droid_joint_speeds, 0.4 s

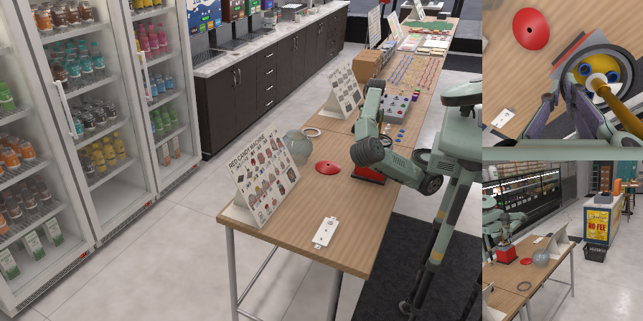R joints -53 119 48 119 44 107 -39, 493 -102 207, 1 2 -100, -71 -71 -2, 9. Torso joints 566. Base. Camera 259 1406 998, 43 -73 -53, -87 -50 -3

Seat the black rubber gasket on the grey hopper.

[0.00, 0.00, 0.01, 0.01, 0.00, 0.00, 0.00, 1.00, 0.000, 0.000, 0.000, 0.000]
